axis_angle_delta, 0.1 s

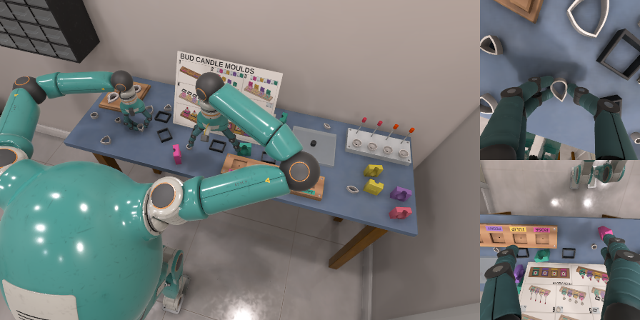R 333 -280 211, 0 0 -100, 0 100 0, 126, tips 0 -75 146, 12 74 147, -12 74 147. L 496 86 24, 1 0 -100, 36 -93 0, 19, tips 0 18 145, 12 -18 146, -12 -17 146. Base. Camera -185 -442 929, 55 8 -83, 19 -98 3

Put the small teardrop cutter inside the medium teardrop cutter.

right position: 0.0 0.0 0.0
left position: 0.5 0.7 2.4; rotation: 0.00 0.00 -1.00 0.5; gripper: 0.4; thumb: 0.0 -0.7 -0.2; index: 0.0 0.5 -0.1; middle: 0.0 0.4 -0.2
base: 0.0 0.0 0.0
